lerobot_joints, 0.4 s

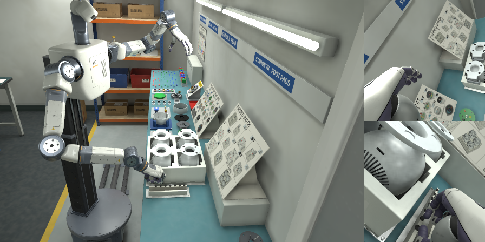R joints 17 45 -42 91 44 -37 1, 524 -241 51, 5 3 -100, 87 49 6, 4, tips 18 33 106, 18 61 108, 6 44 74, -10 40 66, -21 40 59. L joints 80 72 -38 111 92 -95 15, 470 343 572, 0 0 -100, -93 38 0, 96, tips 15 21 118, 21 -114 119, 4 -115 121, -13 -115 117, -28 -113 96. Torso joints 861. Base. Camera 858 -1173 929, -20 86 -47, 97 24 4
{"right_j1.pos": 16.6, "right_j2.pos": 44.6, "right_j3.pos": -41.9, "right_j4.pos": 91.1, "right_j5.pos": 44.4, "right_j6.pos": -36.6, "right_j7.pos": 1.5, "right_grip.pos": 5, "right_thumb_x.pos": 17.6, "right_thumb_y.pos": 33.1, "right_thumb_z.pos": 106.5, "right_index_x.pos": 17.9, "right_index_y.pos": 61.2, "right_index_z.pos": 107.8, "right_middle_x.pos": 6.1, "right_middle_y.pos": 43.8, "right_middle_z.pos": 74.4, "right_ring_x.pos": -9.5, "right_ring_y.pos": 40.1, "right_ring_z.pos": 65.8, "right_little_x.pos": -21.5, "right_little_y.pos": 39.5, "right_little_z.pos": 59.1, "left_j1.pos": 79.8, "left_j2.pos": 71.9, "left_j3.pos": -38.2, "left_j4.pos": 110.5, "left_j5.pos": 92.1, "left_j6.pos": -94.9, "left_j7.pos": 15.5, "left_grip.pos": 100, "left_thumb_x.pos": 15.0, "left_thumb_y.pos": 20.8, "left_thumb_z.pos": 117.9, "left_index_x.pos": 21.2, "left_index_y.pos": -114.5, "left_index_z.pos": 118.7, "left_middle_x.pos": 4.2, "left_middle_y.pos": -115.1, "left_middle_z.pos": 120.7, "left_ring_x.pos": -12.7, "left_ring_y.pos": -115.3, "left_ring_z.pos": 116.6, "left_little_x.pos": -28.0, "left_little_y.pos": -112.8, "left_little_z.pos": 96.2, "t1.pos": 861.3, "forward.pos": 0.0, "left.pos": 0.0, "turn_left.pos": 0.0}

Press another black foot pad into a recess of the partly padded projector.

{"right_j1.pos": 16.3, "right_j2.pos": 43.1, "right_j3.pos": -42.7, "right_j4.pos": 88.0, "right_j5.pos": 44.2, "right_j6.pos": -34.3, "right_j7.pos": 0.1, "right_grip.pos": 4, "right_thumb_x.pos": 17.6, "right_thumb_y.pos": 32.6, "right_thumb_z.pos": 106.5, "right_index_x.pos": 17.8, "right_index_y.pos": 61.0, "right_index_z.pos": 108.3, "right_middle_x.pos": 6.0, "right_middle_y.pos": 43.9, "right_middle_z.pos": 74.5, "right_ring_x.pos": -9.5, "right_ring_y.pos": 40.0, "right_ring_z.pos": 65.4, "right_little_x.pos": -21.3, "right_little_y.pos": 39.5, "right_little_z.pos": 59.2, "left_j1.pos": 79.8, "left_j2.pos": 71.9, "left_j3.pos": -38.2, "left_j4.pos": 110.5, "left_j5.pos": 92.1, "left_j6.pos": -94.9, "left_j7.pos": 15.5, "left_grip.pos": 100, "left_thumb_x.pos": 15.1, "left_thumb_y.pos": 20.9, "left_thumb_z.pos": 117.9, "left_index_x.pos": 21.3, "left_index_y.pos": -115.2, "left_index_z.pos": 118.1, "left_middle_x.pos": 4.3, "left_middle_y.pos": -116.0, "left_middle_z.pos": 119.9, "left_ring_x.pos": -12.6, "left_ring_y.pos": -114.6, "left_ring_z.pos": 117.0, "left_little_x.pos": -28.0, "left_little_y.pos": -112.8, "left_little_z.pos": 96.3, "t1.pos": 861.3, "forward.pos": 0.0, "left.pos": -0.1, "turn_left.pos": 0.0}
